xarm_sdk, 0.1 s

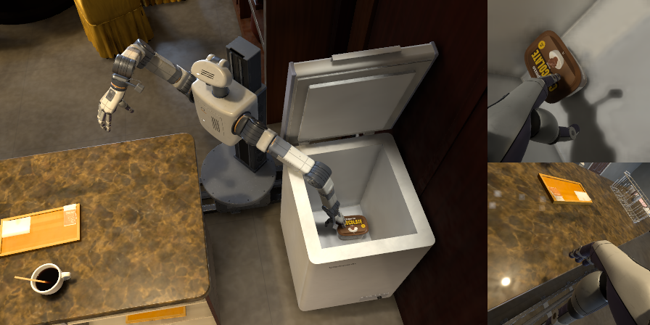R 518 -59 1031, 0 0 -100, 100 0 0, 96, tips 15 -12 123, 21 106 124, 4 106 125, -13 107 122, -28 104 102. L -63 629 132, 29 -29 -91, 70 -58 41, 90, tips 15 -33 124, 25 -136 106, 4 -140 113, -16 -137 106, -34 -117 92. Base. Camera 904 1062 2352, -36 -40 -84, -69 72 -5
right.set_servo_cartesian([518.2, -58.6, 1030.9, -180.0, -0.1, 90.0])
right.set_gripper_position(850)
right.move_thumb(14.9, -12.0, 123.1)
right.move_index(21.1, 105.6, 124.2)
right.move_middle(3.9, 106.3, 125.3)
right.move_ring(-12.5, 106.7, 121.6)
right.move_little(-28.1, 104.4, 102.2)
left.set_servo_cartesian([-63.2, 629.1, 132.0, 155.7, 2.1, 49.6])
left.set_gripper_position(801)
left.move_thumb(14.8, -32.6, 124.2)
left.move_index(25.2, -135.9, 105.6)
left.move_middle(4.4, -140.2, 113.2)
left.move_ring(-16.2, -136.9, 105.7)
left.move_little(-34.2, -117.1, 92.5)
base.move(0.0, 0.0, 0.0)

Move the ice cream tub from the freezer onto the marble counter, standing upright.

right.set_servo_cartesian([517.7, -57.0, 1031.4, -180.0, 0.0, 90.0])
left.set_servo_cartesian([-60.6, 627.9, 126.9, 154.3, 2.1, 49.5])
left.set_gripper_position(815)
left.move_thumb(14.7, -33.2, 124.3)
left.move_index(25.3, -136.4, 105.4)
left.move_middle(6.4, -143.2, 112.2)
left.move_ring(-16.3, -137.0, 105.6)
left.move_little(-34.4, -117.6, 91.1)
